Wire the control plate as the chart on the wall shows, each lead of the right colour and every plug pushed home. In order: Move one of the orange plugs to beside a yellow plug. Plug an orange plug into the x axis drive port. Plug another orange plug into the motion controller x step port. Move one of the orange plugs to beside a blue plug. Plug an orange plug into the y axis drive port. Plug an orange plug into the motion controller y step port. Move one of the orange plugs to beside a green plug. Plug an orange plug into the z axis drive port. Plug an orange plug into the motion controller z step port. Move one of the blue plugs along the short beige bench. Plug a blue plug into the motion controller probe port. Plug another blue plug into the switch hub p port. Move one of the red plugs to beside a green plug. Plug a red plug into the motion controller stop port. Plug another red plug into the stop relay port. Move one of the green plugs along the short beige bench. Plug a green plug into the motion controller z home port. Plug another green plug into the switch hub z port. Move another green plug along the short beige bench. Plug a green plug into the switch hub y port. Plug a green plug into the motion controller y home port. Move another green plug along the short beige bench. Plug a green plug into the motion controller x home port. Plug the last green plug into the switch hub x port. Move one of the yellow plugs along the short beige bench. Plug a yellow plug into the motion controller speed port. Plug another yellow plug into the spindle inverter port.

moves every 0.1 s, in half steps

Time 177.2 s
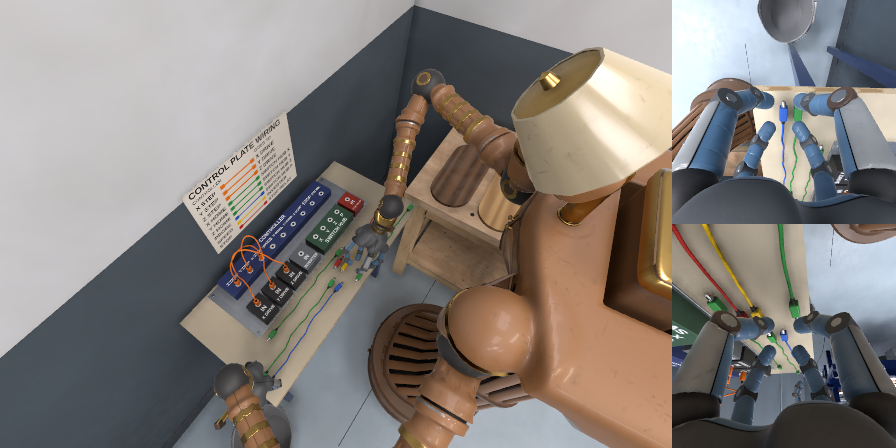C557 R520785385467590472498469405043t500468679i531500679m500531679r469500679e575668489 L438787279504600506402505480044t500531679i532500679m500468679r469500679e505700198

R453502464528488472500e379472418 L482446468533482480500
R451504458533486467500e378500406 L480440464538478479500
R450510457534484466500e383526396 L480440464541476479500
R461516463528486472500e408544408 L483454470536480483500
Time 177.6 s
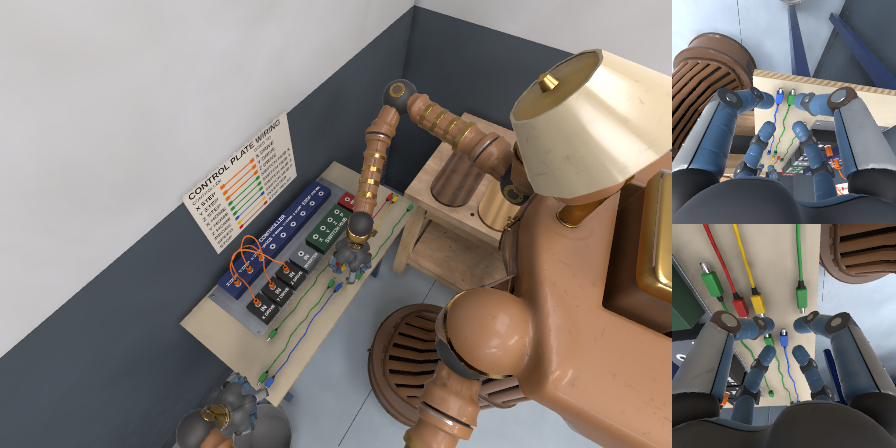C557 R509787378491599491504492400043t500468679i531500679m500531679r469500679e550668469 L433774272515593534409527469044t500531679i532500679m500468679r469500679e512703194

R478518476519490482500e444546442 L491480481526488490500
R495514491510496493500e473532468 L499498493513494496500
R501506499 L503498500504498499500
hold
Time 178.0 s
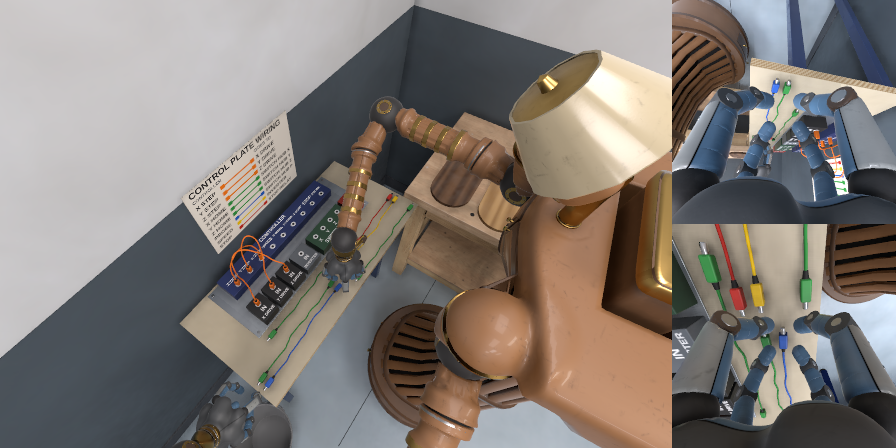C557 R506790375500600500507500400043t500468679i531500679m500531679r469500679e543674462 L431772270517587547412535468044t500531679i532500679m500468679r469500679e515707194

L503498500
hold
hold
hold
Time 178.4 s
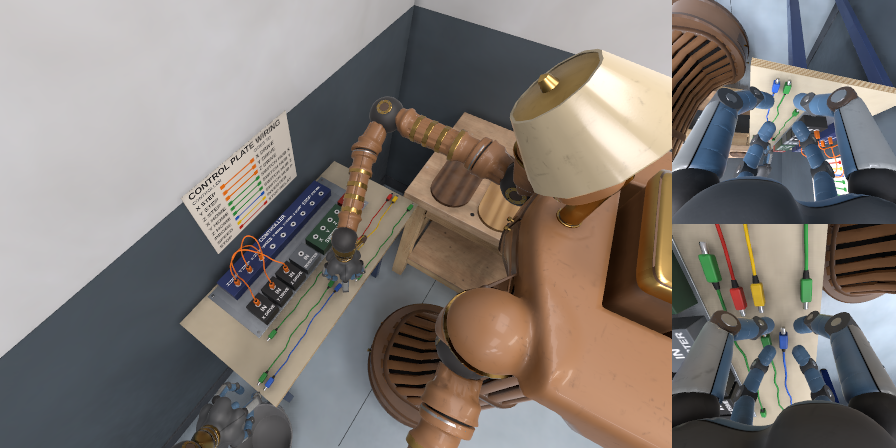C557 R506790375500600500507500400043t500468679i531500679m500531679r469500679e542674461 L431772269518587547412535468044t500531679i532500679m500468679r469500679e515707194

R501500501
hold
hold
hold
